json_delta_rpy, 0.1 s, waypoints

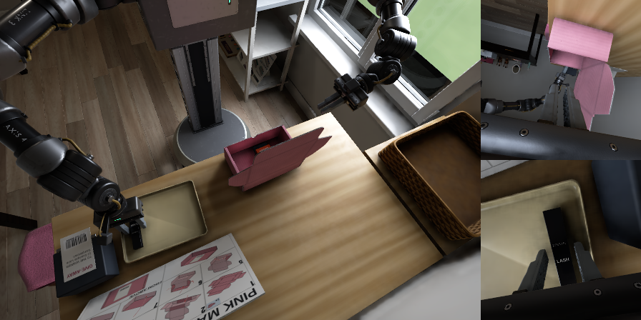R 576 -432 21, 24 -2 -97, -7 -100 0, 41. L 495 256 165, 0 -92 -38, 100 1 -1, 10. Base. Camera 796 -209 720, -38 22 -90, 42 91 4

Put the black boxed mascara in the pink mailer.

{"right": {"position": {"x": -0.2, "y": 0.2, "z": 0.1}, "rotation": {"roll": 0.1, "pitch": 0.1, "yaw": 0.0}, "grip": 0.32}, "left": {"position": {"x": 1.0, "y": 0.8, "z": -1.0}, "rotation": {"roll": 0.4, "pitch": -0.4, "yaw": -0.5}}, "base": {"forward": 0.0, "left": 0.0, "turn_left": 0.1}}
